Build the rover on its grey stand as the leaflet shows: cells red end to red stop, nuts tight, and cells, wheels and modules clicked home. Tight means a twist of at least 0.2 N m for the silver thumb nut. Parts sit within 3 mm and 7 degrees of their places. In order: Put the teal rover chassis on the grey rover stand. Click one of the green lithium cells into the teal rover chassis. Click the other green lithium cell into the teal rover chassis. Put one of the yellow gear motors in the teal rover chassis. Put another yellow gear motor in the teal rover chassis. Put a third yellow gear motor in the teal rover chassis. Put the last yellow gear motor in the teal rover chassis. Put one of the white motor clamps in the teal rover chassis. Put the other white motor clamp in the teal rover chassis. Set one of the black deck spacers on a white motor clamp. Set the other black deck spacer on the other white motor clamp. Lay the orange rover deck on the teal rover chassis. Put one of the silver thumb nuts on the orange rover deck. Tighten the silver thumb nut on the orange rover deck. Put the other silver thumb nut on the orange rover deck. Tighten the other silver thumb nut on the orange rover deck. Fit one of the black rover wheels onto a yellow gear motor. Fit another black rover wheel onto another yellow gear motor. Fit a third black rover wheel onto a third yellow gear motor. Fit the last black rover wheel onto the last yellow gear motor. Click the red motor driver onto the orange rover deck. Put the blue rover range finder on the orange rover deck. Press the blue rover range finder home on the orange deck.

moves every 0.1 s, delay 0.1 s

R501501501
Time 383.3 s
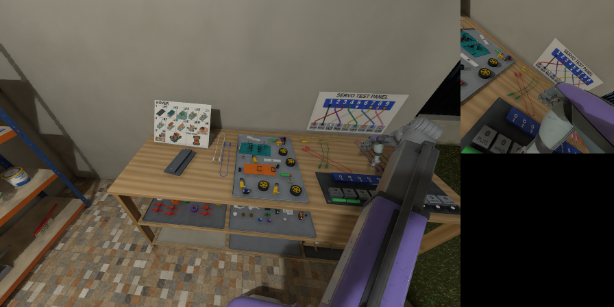C540 R654624391500600500517500599093t515490622i521603619m504605623r487605619l472601598e639582345

Rm500499500
Ri498500500m500485501r500493502l500498501
Ri496500500m500461494r500464501l501481507
Ri495500500m501443477r501442485l504457503
Rm502450466r503441464l509440481
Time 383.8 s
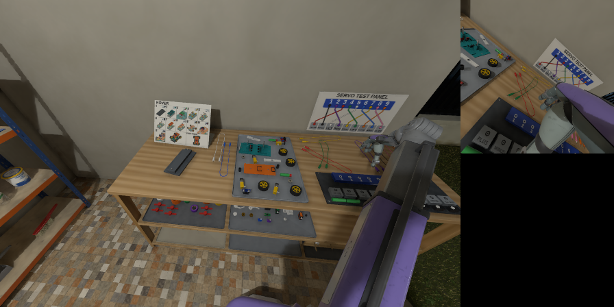C540 R654624391500600500517500599079t515490622i517603619m504565617r487568620l473580605e639582345

Rm502472471r504464462l509453467
Rm501490485r503485473
Rm501497494l502495489
Rm500499498r500499495l501499498
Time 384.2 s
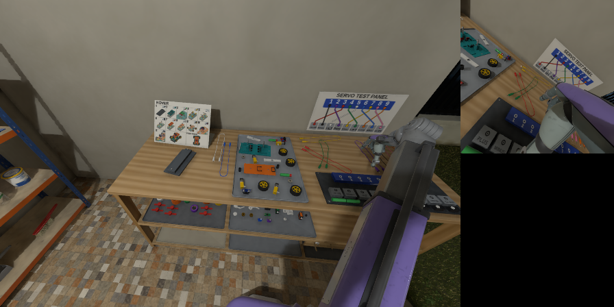C540 R654624391500600500517500599065t515490622i516603619m506537588r491532581l481533574e639582345

R502499501l501499497
R502494501r500500498l501499498e497491500
R501486501l501500498e497484500
R501478501l501500499e497476500
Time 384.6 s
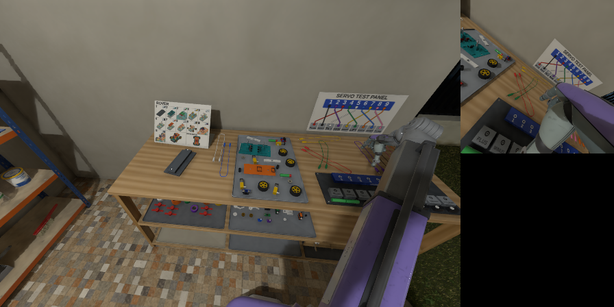C540 R655622391500600500517500599065t515490622i516603619m506536587r491532578l481532572e639579345

R501473501e497472500
R501474501e497472500
R501476501e497474500
R502476501e497474500
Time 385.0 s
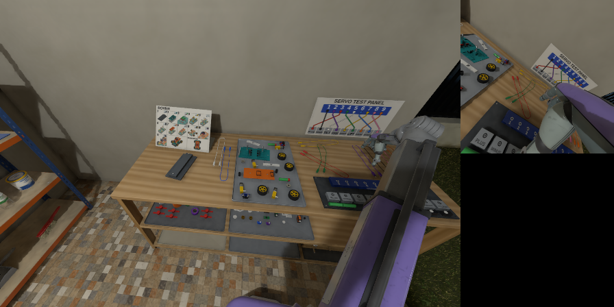C540 R653619394500600500516500599065t515490622i516603619m506536587r491532578l481532571e638577348

R502478501e497476500
R501481500e497479499
R501480501e496477499
R502480501e497477500
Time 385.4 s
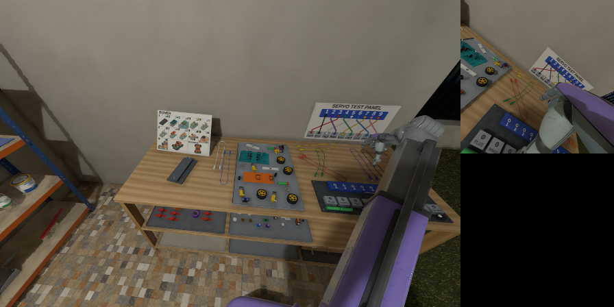C541 R653620390500600500516500599065t515490622i516603619m506536587r491532578l481532571e638578345

R502484501e497481500
R501492501
hold
hold
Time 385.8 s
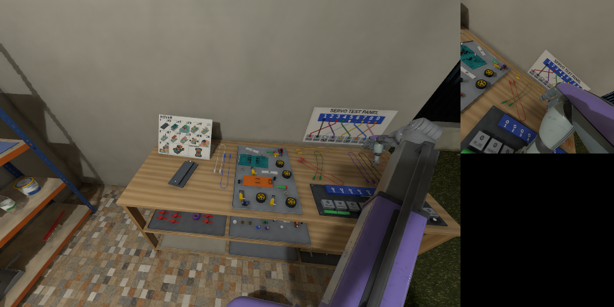C540 R655624389500600500517500598065t515490622i516603619m506536587r491532578l481532571e639582343

hold
hold
hold
B503503501
B509509502
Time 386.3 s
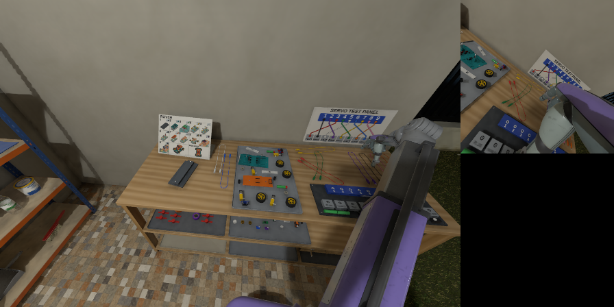C540 R655624389500600500517500599065t515490622i516603619m506536587r491532578l481532571e639582344

B518517504
B526525505
B533532507
B538537508
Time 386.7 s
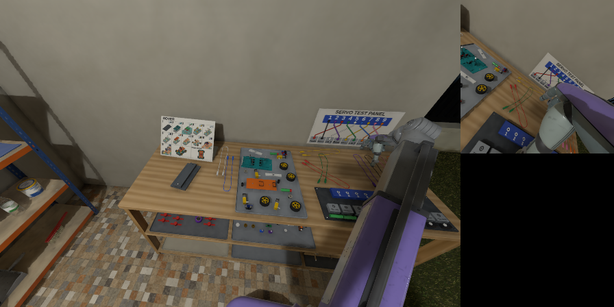C540 R649624398500600500517500599065t515490622i516603619m506536587r491532578l481532571e630581354

B542542509
B545544510
B546544510
B546545510
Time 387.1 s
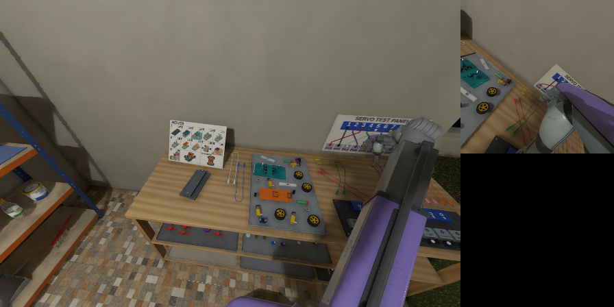C541 R646624396500600500516500599065t515490622i516603619m506536587r491532578l481532571e627581353

B542542510
B539538509
B534532507
B527526505
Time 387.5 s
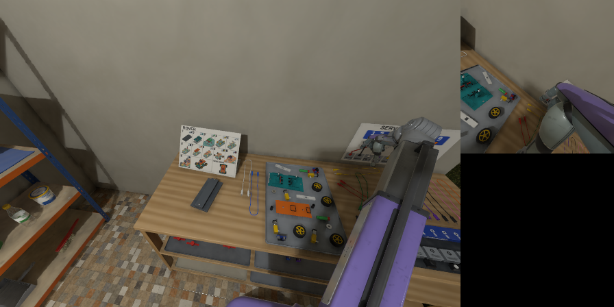C540 R644624399500600500515500599065t515490622i516603619m506536587r491532578l481532571e627581355

B519519504
B511510503
hold
hold
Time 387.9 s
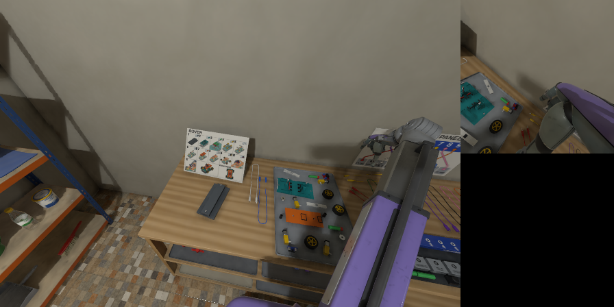C541 R656625391500600500517500598065t515490622i516603619m506536587r491532578l481532571e639582344

hold
hold
hold
hold
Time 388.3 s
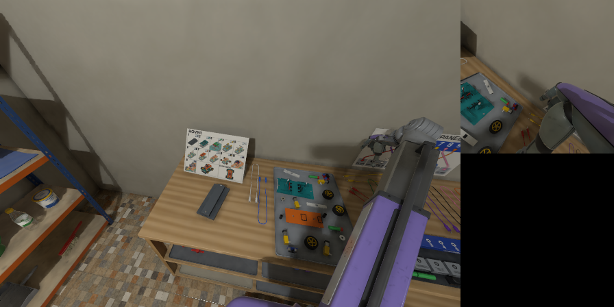C541 R655621389500600500517500599065t515490622i516603619m506536587r491532578l481532571e638578342

R496497501500505501500t500502500i500499500
R491498503500511502500t500505500i499496501
R480512508501518502500t500505500
R471530513501523503500
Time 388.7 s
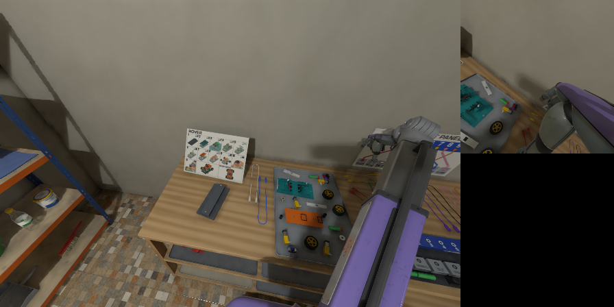C541 R653621390498600500527500596060t515493622i515601619m506536587r491532578l481532571e632580344

R464543516502525503500
R462548517502526503500
R461550518502526502500t500501500i501503499
R461551518502525502500t500510501i501495501m500500498r500499498l501500498
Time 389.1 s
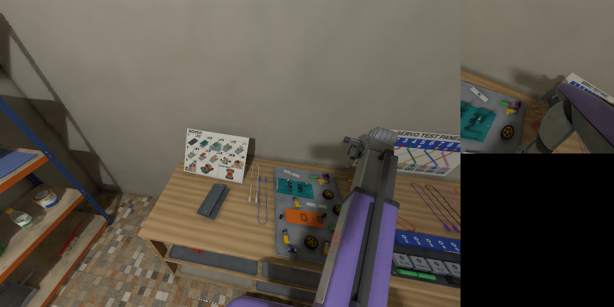C541 R639639398494600504559501581057t515495622i515599620m506536587r491532578l481532571e613596350

R462551517503524502500t500499500i500502500m500500499r500499500l501500500
R462552516503524502500t500497500i500500501
R462552517503525502500t500495499m500500501r500500501
R463552517503524502500t500502500
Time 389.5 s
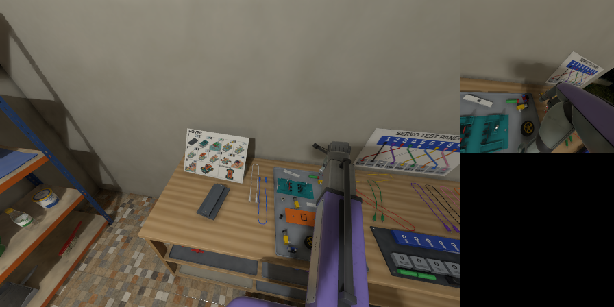C541 R618664406494599509582500557057t515496622i516600620m506536586r492531578l482532571e589618360

R466550515503523502500t500515501i500488503m500499498r500500497l501500498
R470546513503521501500t500499500i500499500m500501500r500500499l501501500
R476539510503517501500m500500501
R482532508502513501500
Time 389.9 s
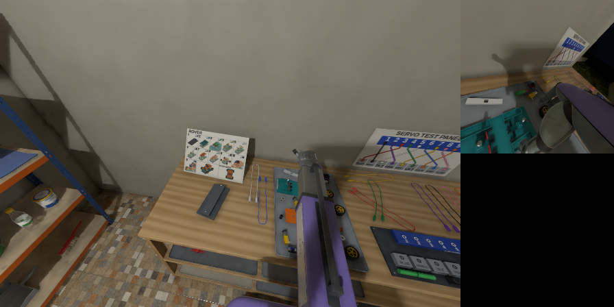C541 R605684413496599515596500530050t515501623i516595621m506536586r492531577l482532570e575635369

R489524504501509501500
R495517501501506500500
R499508500
R500503499
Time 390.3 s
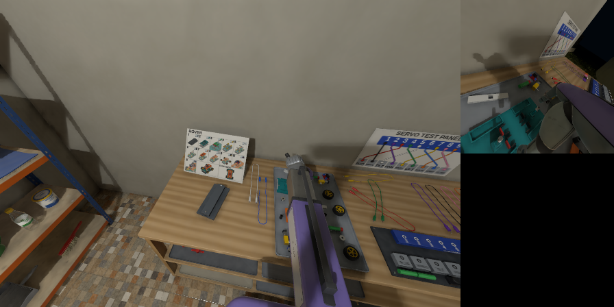C541 R601693414497598517598500518057t515496622i516598620m506536587r492531578l482532570e571641372

hold
hold
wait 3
R500498499
hold
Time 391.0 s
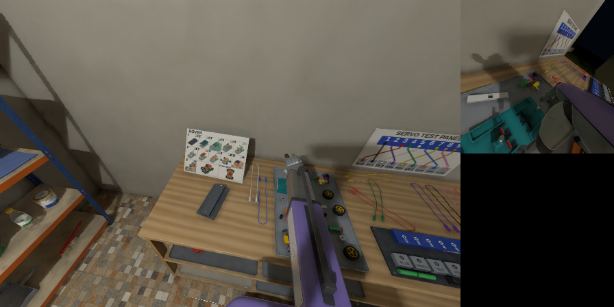C541 R601694415497598517598500518057t515496622i516598620m506536587r492531578l482532570e571641372

hold
hold
R501510505
R501520510
R500527511
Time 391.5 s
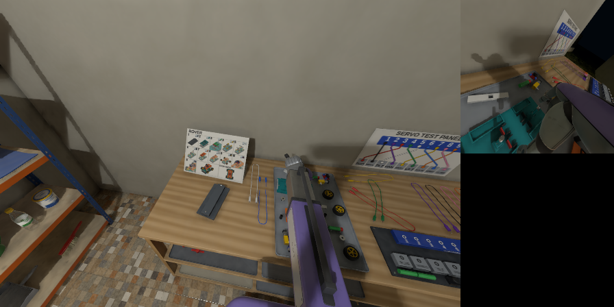C541 R601696416497598517598500518057t515496622i516598620m506536587r492531578l482532570e571644374

R500527506
R500527502
R500527499
R500526499
